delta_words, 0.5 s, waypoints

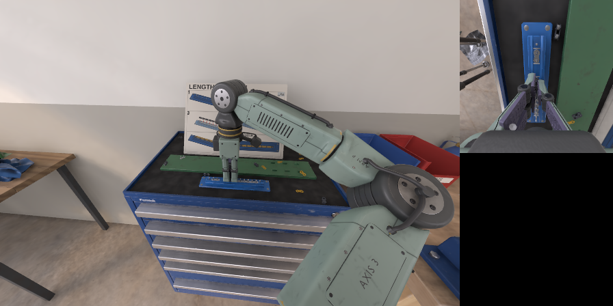R 2 326 377, 1 100 -1, 9 1 100, 3. Base. Head 1 32. Camera 361, 0 53 85, 100 0 0

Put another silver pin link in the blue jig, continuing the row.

R down 2 tipaway 0 open 15
